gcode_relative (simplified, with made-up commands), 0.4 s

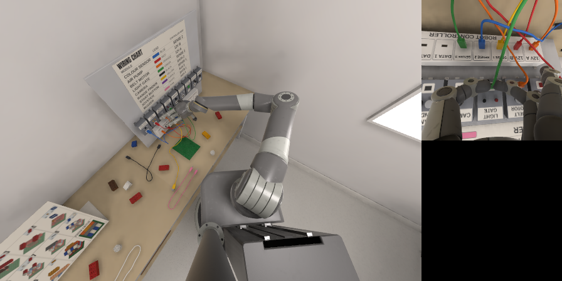R 637 355 179, 39 69 -61, -84 53 7, 2, tips 0 -14 156, 30 106 171, 0 12 160, -30 106 171. Base. Head -4 62. Camera 4 151 921, 47 -3 -88, -7 -100 0

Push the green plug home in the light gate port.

G91 G1 X-10.7 Y-13.0 Z12.7 A0.0 B0.0 C0.0 S24.8
M100 (thumb) 0.0 -11.2 1.9
M100 (index) 0.0 17.9 -12.2
M100 (middle) 0.0 13.5 0.3
M100 (ring) 0.0 12.2 -9.5
